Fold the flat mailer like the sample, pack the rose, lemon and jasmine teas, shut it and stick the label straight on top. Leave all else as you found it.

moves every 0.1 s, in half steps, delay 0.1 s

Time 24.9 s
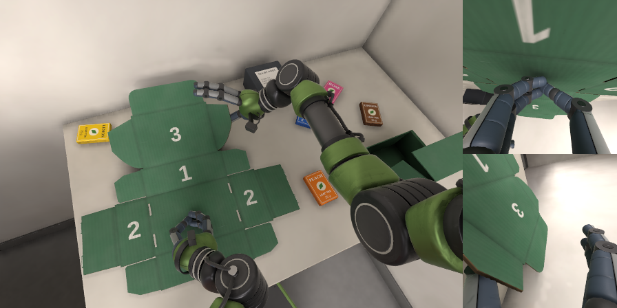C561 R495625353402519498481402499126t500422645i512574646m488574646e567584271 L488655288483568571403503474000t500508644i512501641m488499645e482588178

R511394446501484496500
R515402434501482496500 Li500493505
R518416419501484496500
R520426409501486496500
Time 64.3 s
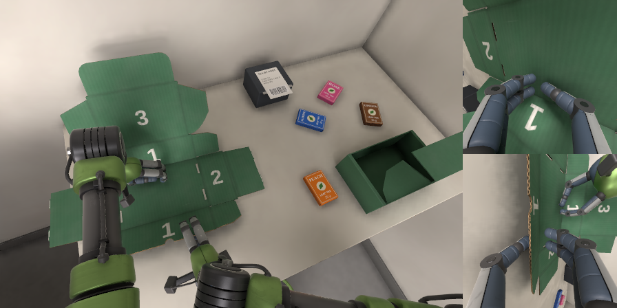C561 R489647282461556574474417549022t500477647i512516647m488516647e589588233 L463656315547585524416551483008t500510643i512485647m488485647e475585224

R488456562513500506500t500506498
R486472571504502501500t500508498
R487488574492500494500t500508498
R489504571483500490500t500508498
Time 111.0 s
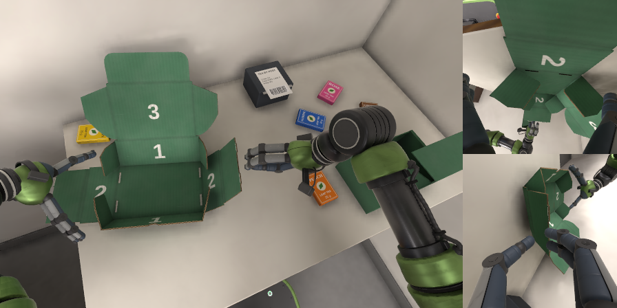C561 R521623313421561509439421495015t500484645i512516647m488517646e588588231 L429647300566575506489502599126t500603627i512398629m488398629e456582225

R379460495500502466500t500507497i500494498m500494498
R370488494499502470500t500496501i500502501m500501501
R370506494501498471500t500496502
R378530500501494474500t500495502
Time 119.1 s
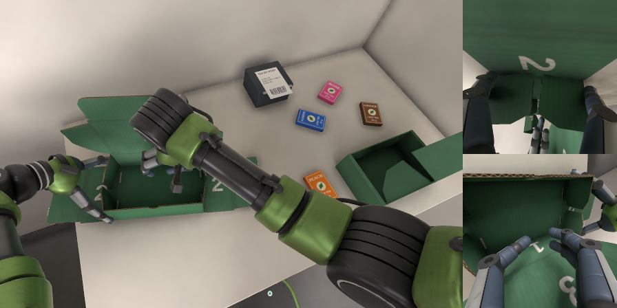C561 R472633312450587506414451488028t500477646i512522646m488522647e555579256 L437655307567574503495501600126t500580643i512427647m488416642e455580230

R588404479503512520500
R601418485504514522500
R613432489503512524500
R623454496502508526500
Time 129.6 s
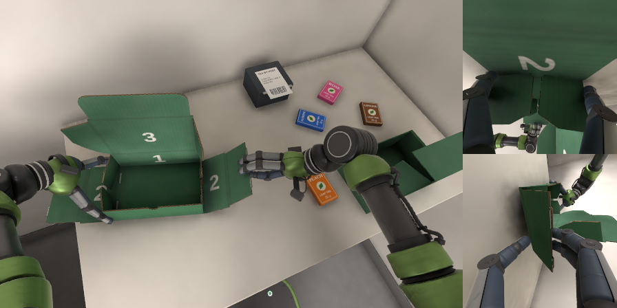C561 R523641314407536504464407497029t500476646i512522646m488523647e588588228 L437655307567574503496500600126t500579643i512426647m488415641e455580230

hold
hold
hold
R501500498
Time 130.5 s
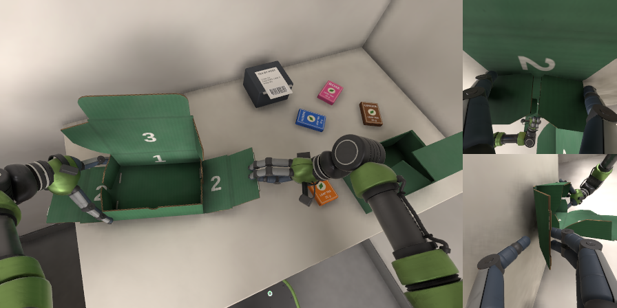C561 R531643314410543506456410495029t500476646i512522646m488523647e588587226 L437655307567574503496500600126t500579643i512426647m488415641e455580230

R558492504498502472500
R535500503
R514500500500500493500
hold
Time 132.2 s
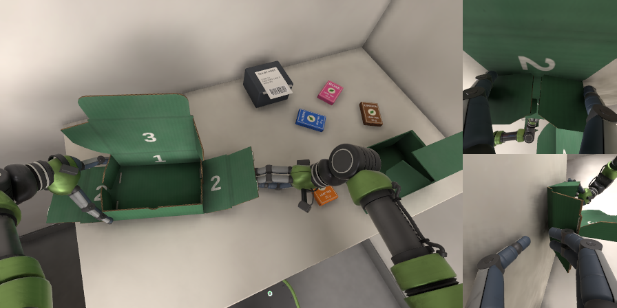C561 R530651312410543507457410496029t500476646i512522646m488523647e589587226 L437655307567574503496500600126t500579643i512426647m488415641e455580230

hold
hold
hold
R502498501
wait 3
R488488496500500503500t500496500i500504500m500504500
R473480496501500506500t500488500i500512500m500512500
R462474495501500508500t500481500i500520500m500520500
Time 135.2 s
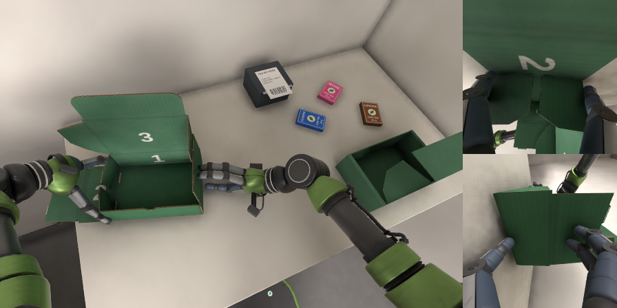C561 R497644309401511506489401495089t500449645i512561644m488550647e587588234 L436655307566575502497500600126t500579643i512426647m488415641e454579231

Ri500475502
Ri500473502
Ri500472502
Ri500472502
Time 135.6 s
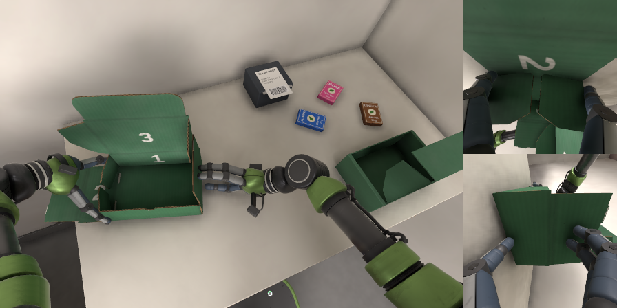C561 R497644309401510506489401495087t500449645i512557645m488550647e587588234 L436655307566575502497500600126t500579643i512426646m488415641e454579231

Ri500472502
R490506498i500473501
Ri500473501
Ri500472501
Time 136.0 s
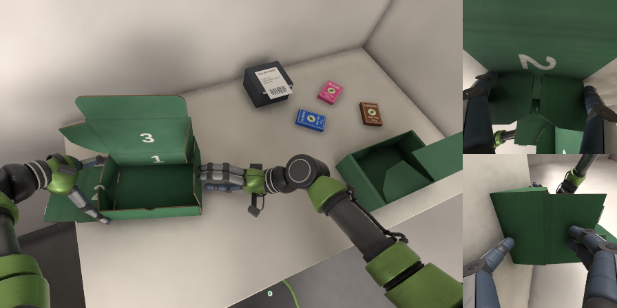C561 R497644309401510505490401494085t500449645i512553646m488550647e587588234 L436655307566575502496500600126t500580643i512426646m488414641e454579231

hold
Ri500472501
Ri500471500
hold
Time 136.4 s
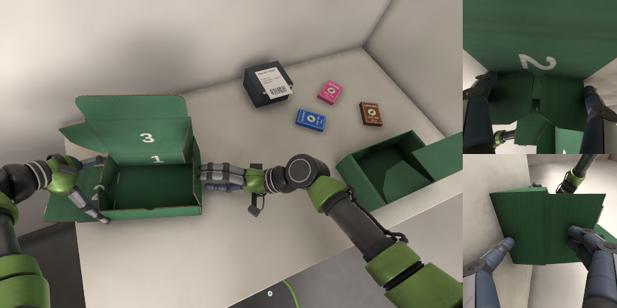C561 R497644309401510505490401494085t500449645i512553646m488550647e587588234 L436655307566575502496500600126t500580643i512426646m488414641e454579231

Ri500470500 Li500501500m500512506
R502506501502502487500 Lt500498501m500505503
R517504507502502484500i500470499 Lt500501500i500499500m500499500
R531502507501502478500 L513504499t500502499i500498499m500499499
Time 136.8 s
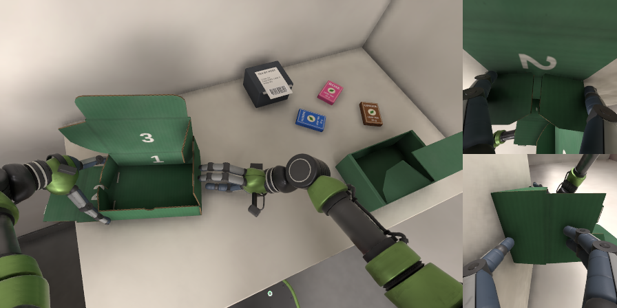C561 R498644309401512505488401494078t500449645i512539647m488550647e587588234 L436655307566575502496500600126t500580643i512426646m488413640e454579231

R543498506501502478500i500491499 L512504501t500502498i500497498m500498498
R539496503500502483500i500502501 L509504501t500503498i500496498m500498498
Ri500511501 L508502503t500507494i500488492m500495495
Ri500521501 Lt500507495i500487492m500497497
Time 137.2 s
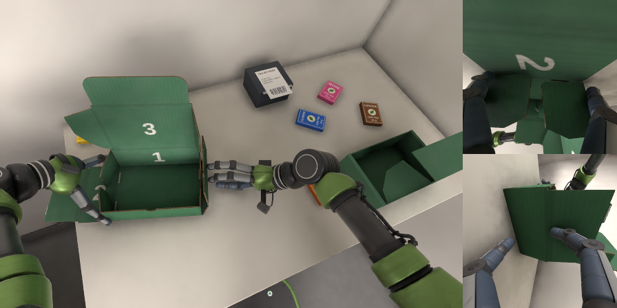C561 R504644311403523506477403495073t500449645i512528647m488550647e588588231 L437656308567575502496501600126t500585639i512421643m488408636e455580231

Ri500521500 Lt500506496i500488492m500500498
R501500498i500517499 Lt500503498i500495497m500498498
Ri500512499 Lt500493503i500506503m500502501
Ri500509499 Lt500486508i500512507m500504503
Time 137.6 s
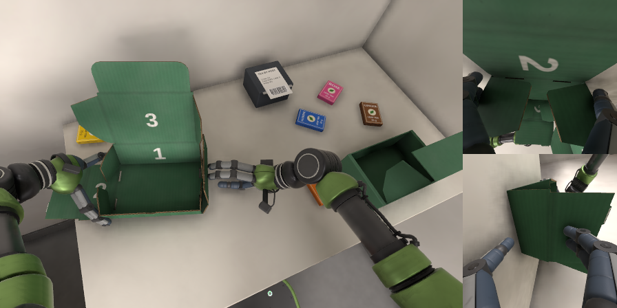C561 R504644311403523506477403495083t500449645i512549647m488550647e588588231 L437656308567574503496500600126t500590636i512411637m488407634e455580231

Lt500481509i500516508m500509506
Lt500483508i500514506m500512507
Lt500490504i500508503m500508505
Ri500501500 Lt500488506i500511506m500514508
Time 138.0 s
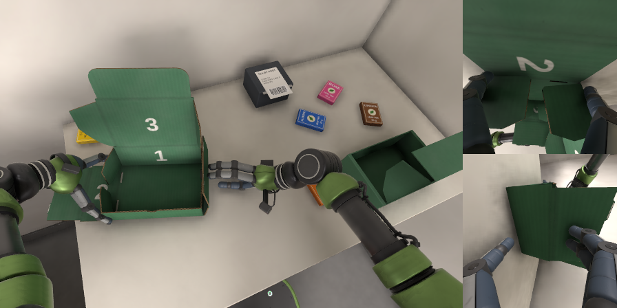C561 R504644310403523506477403495085t500449645i512553646m488550647e588588231 L437656308567574503495500600126t500579642i512423643m488410637e455580231

Ri500499500 L504502498t500488506i500510505m500515509
R496500499500500503500 Lt500491505i500508504m500513508
R482500497500500507500i500498501 Lt500493503i500506502m500511506
R466502496501500513500i500498501 Lt500495502i500505501
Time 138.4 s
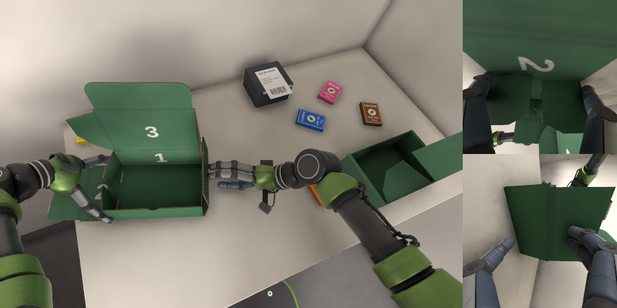C561 R503644310403521507478403494085t500449645i512552646m488550647e588588232 L437655308567574503495500600126t500577644i512425645m488413639e455580231

R457502492501498513500 Li500504501m500510505
R459502488502498511500 Lt500496502m500509505
R471502489i500498500
R481504492500500503500i500495501 Li500503502m500509505
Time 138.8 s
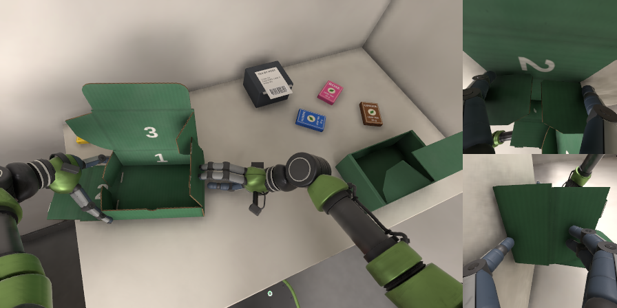C561 R497644309401514506486401494085t500449645i512553646m488550647e587588234 L437656308567574502496501600126t500578644i512425645m488412639e455579231

hold
Ri500495501 Lm500509505
Li500504501
Rt500502501
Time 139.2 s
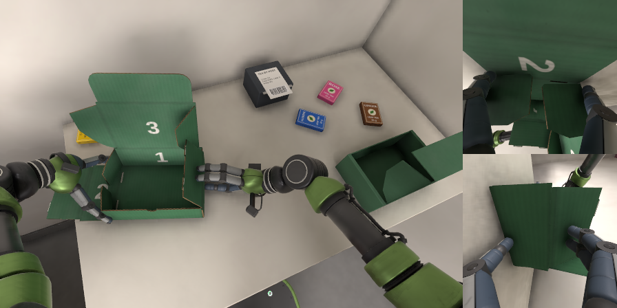C561 R497645309401514506486401494086t500448645i512551647m488550647e587588234 L437656308567575502496501600126t500578644i512425645m488412639e454579232

Ri500495501 Lt500496502
Rt500503501
Rt500505500i500496500m500498500
R491500496501500488500t500516500i500489500m500490500
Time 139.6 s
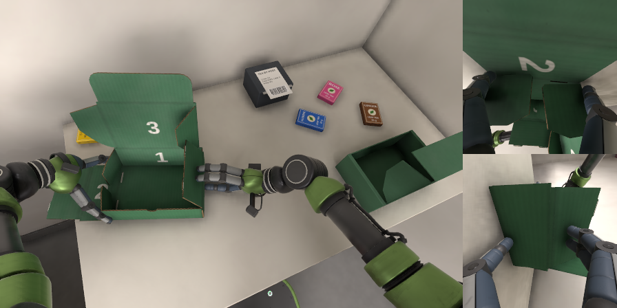C561 R497645309401514506486401494086t500447645i512551647m488550647e587588234 L437656308567575502496501600126t500578644i512425645m488412639e454579231

R485502494502502477500t500529497i500479499m500480499
R479504495504502463500t500539492i500468496m500472496
R476506495506504457500t500535491i500468495m500473495
R473506496508504454500t500519495i500480497m500483497
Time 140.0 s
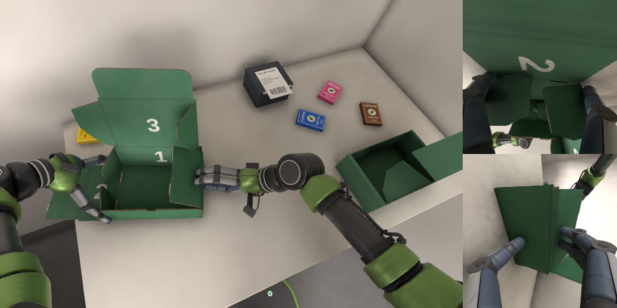C561 R495646309404528507471405493046t500472643i512536646m488533646e587588233 L436656308566575502496501600126t500579644i512425645m488412639e454579232

R475510497507506456500t500513498i500481497m500483497
R480508498506506467500t500505502i500488499m500490499
Rt500500502i500493500m500495500
Rt500497502i500495501m500497501
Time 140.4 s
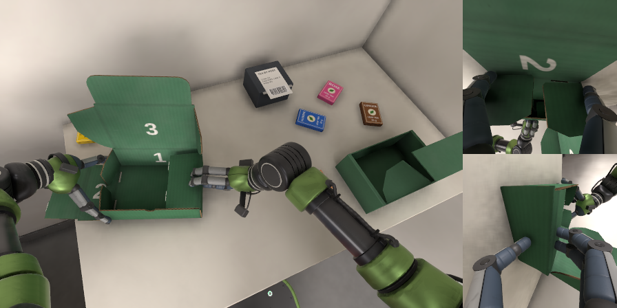C561 R494646308414549512449414491036t500477643i512532645m488529645e586588235 L436655308566575503496500600126t500579643i512426645m488412639e454579232

Rt500495502i500496501m500499501
Rt500494502i500497501m500499501
Rt500494502m500499500
R490510498500500493500t500499501i500493500m500496500 L511502498t500497502i500502501m500505503
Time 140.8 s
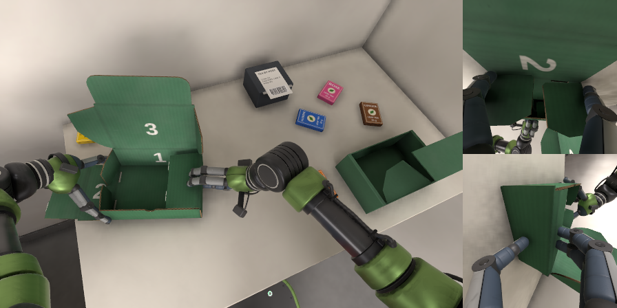C561 R493646309414550512449415491044t500472644i512535646m488532646e586588235 L436656308566575502496501600126t500579643i512426645m488412639e454579232

R492504497504502481500 L511502495t500499500i500501500m500501500
R494502498506504467500 L509502494t500501499i500499500m500499499
R496504499507506463500 L509502494t500502498i500497500m500497498
R496510499507508463500 Lt500503498i500495499m500496497
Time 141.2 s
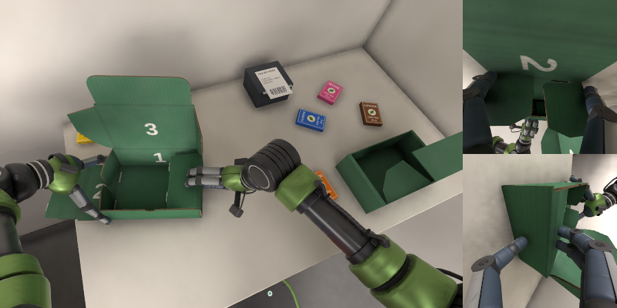C561 R492646309422561514437423490044t500472644i512534646m488531646e584588237 L436656308566575502496501600126t500581642i512425645m488410638e455580231

R496514499505508465500i500494500 L506500495t500503498
R497516498504506466500t500501500 Li500496498
R497516498503506468500t500502500i500494500m500496500 L503500495t500499500i500495497m500501500
R498516499505506469500t500503499i500494499m500495499 Lt500498501i500501501m500497498
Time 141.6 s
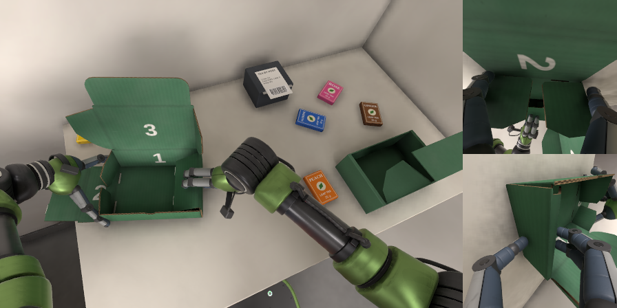C561 R492648309434573519425434490042t500473644i512533646m488530646e581587240 L437656307567575502496500600126t500584640i512422644m488407635e455580231

R498516499505508469500t500505499i500491499m500492499 Lt500490505i500509504m500503502
R500516497506508467500t500505499i500491499m500492499 Lt500479508i500519507m500511506
R500520497507510463500t500505499i500491499m500491499 L501500498t500470509i500526507m500517509
R501522498508510461500t500505499i500491499 L501502498t500475507i500521506m500513507
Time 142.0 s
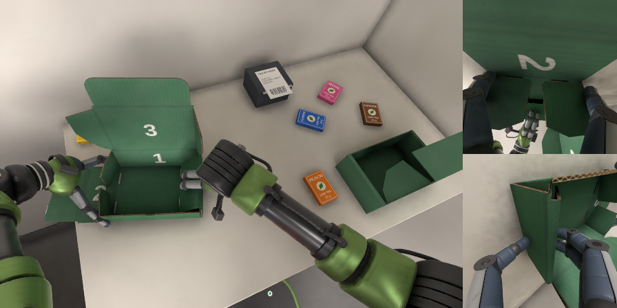C561 R491650309451584524413451492035t500477643i512530646m488528646e573586244 L437655307567575503495500600126t500578643i512425646m488410637e455580230

R501524498508510461500t500505499i500490498m500491498 L501502498t500480507i500518506m500510505
R506524499509510467500t500505499m500490498 L500502497t500487505i500513505m500504502
R508524499506508475500t500506499i500489498 Lt500492504i500510504m500501500
R513526499501506481500 Lt500495503i500507503m500498499
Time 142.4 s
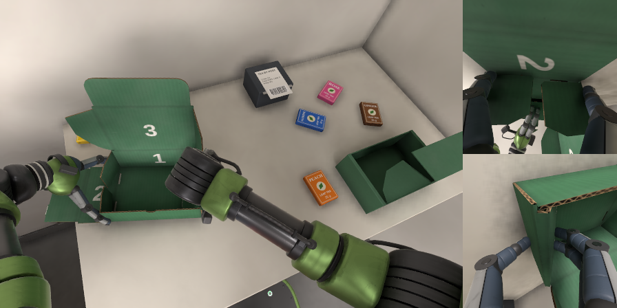C561 R491651309468589531406467495033t500479643i512529645m488527645e565584247 L436655307567574503495501600126t500578643i512425646m488411637e455580231

R517526500499504484500t500507499i500488499m500490499 Lt500496502i500505502m500497498
R519528501 Lt500497501i500504501
Rt500507498i500486498m500488498 Lt500498501i500502501
Rt500508497i500485497m500486498 Li500501500
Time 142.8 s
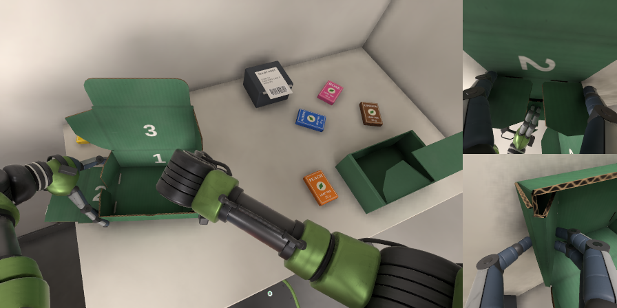C561 R491651309471590532404471496032t500481643i512531646m488529645e564584248 L436655307567574503495501600126t500580643i512426646m488407635e455579231

R517526500i500484497
Rt500508497i500483497m500485497 Lt500498501
Rt500509497m500484497 Li500500501
Ri500482497 Lt500499500i500499500
Rt500510497i500481497m500483497
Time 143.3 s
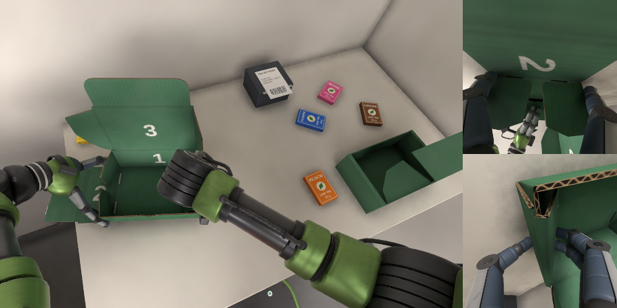C561 R491652309471590532404471496031t500482642i512531645m488529645e564584248 L436655307567574503495501600126t500580642i512425646m488407635e455580231

hold
Rt500512496i500480496m500482497
Rt500512495m500481496 L503500500t500501500m500499500
Rt500513495i500479495m500480496 L504498501t500502499i500498499m500498499
L507496500t500503498i500496498m500496498
Rt500514494i500477495m500479495 L510494502t500504497i500495497m500495497
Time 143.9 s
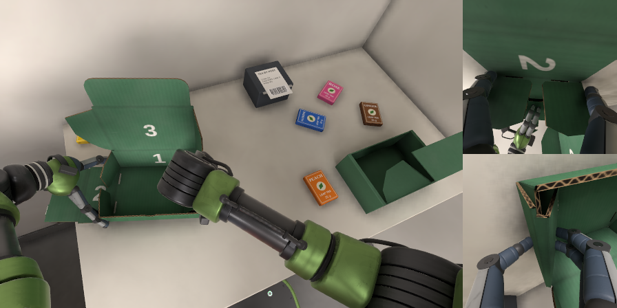C561 R491652309471590531404471496030t500482642i512531645m488529645e564584247 L436655307567575503495501600126t500582641i512424646m488405634e455580231

L512492501t500510493i500483488m500493495
Rt500515494i500476495m500478495 L510492502i500482487m500495497
Rt500516493i500476494m500477495 L506494502i500483487m500500499
Li500495496m500504502
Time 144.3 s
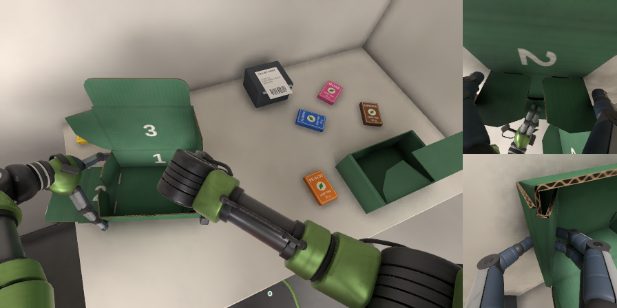C561 R491652309471590531404471496030t500483642i512530645m488529645e564584248 L438654307567574503496500600126t500592635i512407634m488399630e456581230

Rt500517492i500474493m500476494 Li500501501m500507504
Li500501501
Rt500519491i500473493m500475493 Lm500504502
hold
R513524499t500515494i500479496m500480496 Lt500495503i500505503m500501500
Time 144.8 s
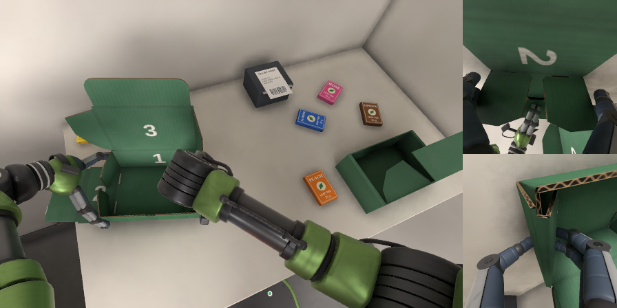C561 R491652309471590532404471496029t500483641i512530645m488528645e564584248 L438654307567574503496500600126t500592634i512408635m488405633e456581230

R506516499498502496500t500505498i500493499m500493499 Lt500492506i500508506m500501500
R497508498497500500500t500499500i500501500m500501500 Lt500493504i500506503m500506504
R492500497497498508500t500498500i500502500m500502500 Lt500484507i500512505m500514508
R490492498496494517500t500498500i500502500m500502500 Lt500472509i500520507m500523511
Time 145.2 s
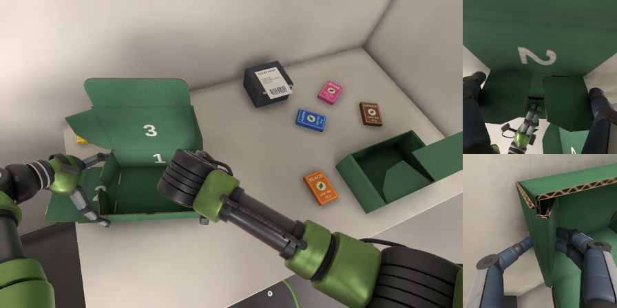C561 R491652309470590531405470496034t500481642i512533645m488531645e564584247 L438654307567574503496500600126t500585639i512415639m488407634e456581230

R491486496497492525500t500497500i500503500m500503500 Lt500471508i500521507m500525511
R493482495495490531500t500488502i500506501m500507501 L505498496t500471508i500525509m500531513
R498484496496490534500t500487503i500507502 Lt500470508i500525509m500535515
R500486497496490534500t500487503i500505501m500503501 L507498497t500478508i500519508m500529514
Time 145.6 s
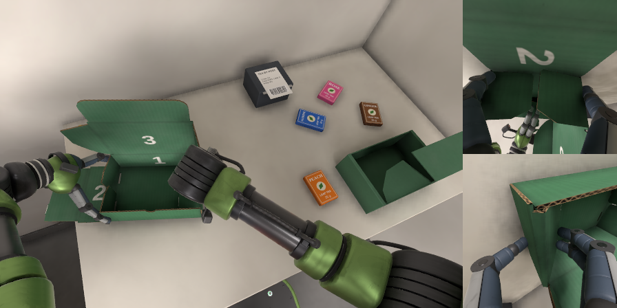C561 R489650309456586527410457492050t500469643i512537646m488536645e571586245 L437654308567575503496500600126t500575643i512425644m488412637e456581230

R504490498495492531500t500491502i500499500m500499501 Lt500485506i500511505m500523512
R504490498496494527500i500496500 Lt500488505i500506502m500520510
Ri500496500 Lt500490504i500503501m500518509
R503496500i500497500 Lt500491504i500501501m500517509
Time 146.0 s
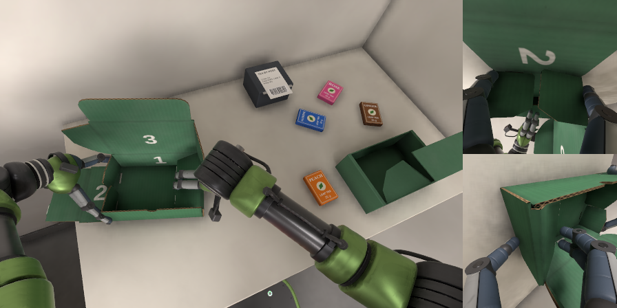C561 R489648308441578522419442490063t500457646i512538647m488536646e576587242 L438653307567574502496501600126t500577643i512427646m488412639e456580230

R502498501500500503500t500502500 Lt500492503i500499500m500516508
Rt500504500 Lt500493503
R501500498t500505500 Lm500516508
Rt500506500
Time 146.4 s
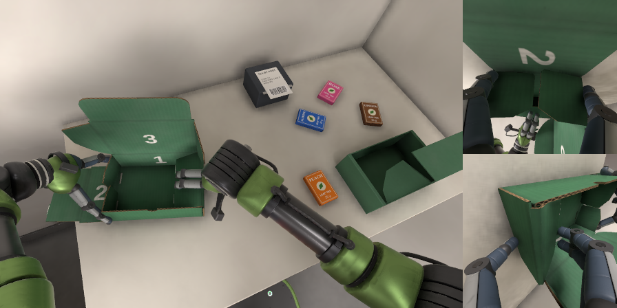C561 R489647308440577522420441490062t500457646i512536647m488536646e577587242 L438653307567574502496500600126t500577643i512427647m488412639e456580230

Rt500507500 Lt500494503m500515507
Rt500508500
R501502498t500500499i500495500m500495500 Li500501500m500514507
R500508497501500498500t500499499
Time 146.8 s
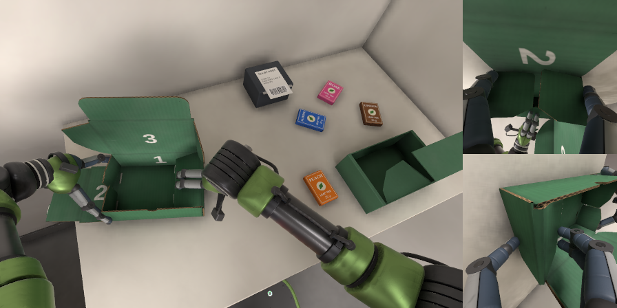C561 R489647308440577522420441490059t500459646i512536647m488536647e577587242 L437653307567575502496500600126t500578643i512427647m488412639e456580230

R500514497502502494500i500495500m500495500
R501516498502504487500i500501500m500495500
R502516501503506482500m500495500
R502514501502506480500m500495500
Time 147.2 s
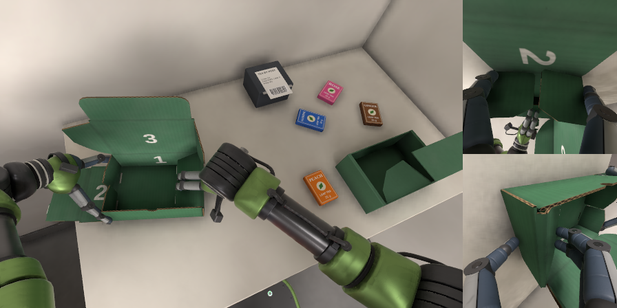C561 R489649308444579524417444490057t500458645i512533647m488530647e575586243 L438653307567574502496500600126t500579643i512427646m488412640e456580230

R503514500505506476500t500513498i500490498m500491498
R503510500506506475500t500526495i500479496m500482495
R503508500506508475500t500534489i500473492m500476491
R500506500505508476500t500527491
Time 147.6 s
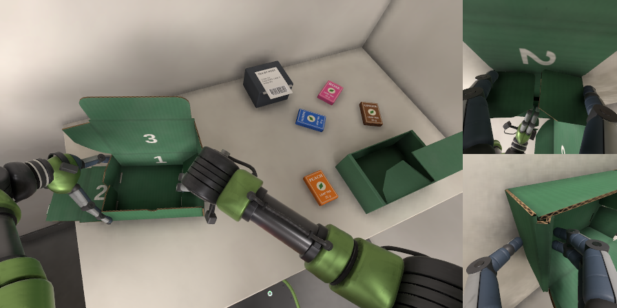C561 R490652308457586528410457492033t500470643i512521644m488520644e569585245 L437653307567575502496500600126t500579643i512427646m488412639e456580230

R497502500502506480500t500528490i500482495m500479493
R494500501501506481500i500488497m500486497
R494498501500504486500t500522492i500491498m500489499
R497498500501504491500t500523491i500490497m500487497
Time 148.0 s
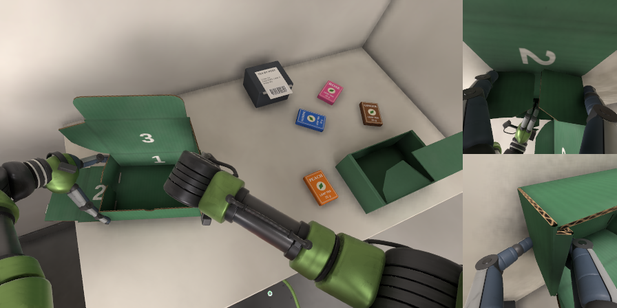C561 R491654309470590530405470495005t500482641i512504640m488506641e564584248 L437653307567575502496500600126t500579643i512427646m488412639e456580230

R500498500501502496500t500524489i500489496m500487495
R503496500t500525489i500488495m500485494
R503496500t500525488i500487494
R506496499498502499500i500486493
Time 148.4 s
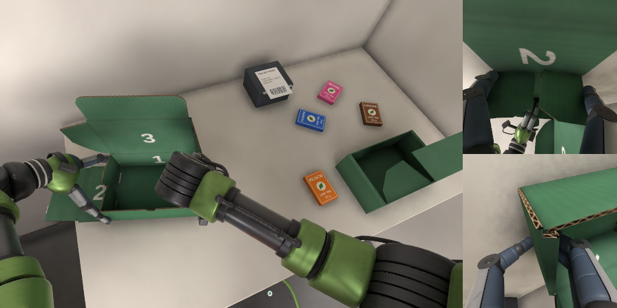C561 R491654309474591531404473496004t500483642i512503641m488505643e563583248 L437653307567574502496500600126t500579643i512427646m488412639e456580230

R507498500t500526487i500485492m500484493
hold
R504500501500500500500
Rt500525488i500483491m500483492
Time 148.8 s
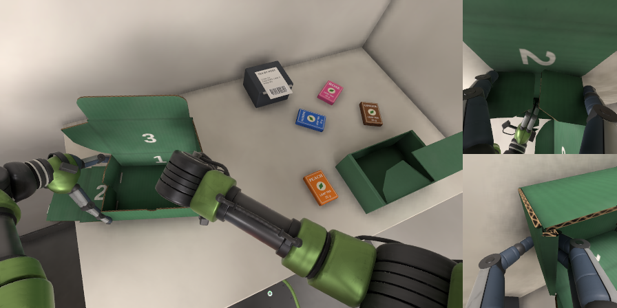C561 R492654309475592531403474497004t500484642i512503641m488506644e563583248 L437653307567574502496500600126t500579643i512427646m488412639e456580230

hold
hold
Ri500482489
R501500498500502497500
R501504498500502493500
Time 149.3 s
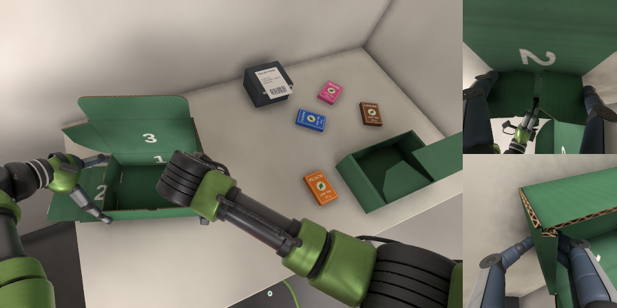C561 R492654309475592531403474497004t500484643i512504642m488506644e563583248 L438653307567574502496500600126t500579643i512427646m488412640e456581229

R500506500499504487500
R498508499499504484500i500481488m500484493
R498508499499506484500
R498508499499506484500
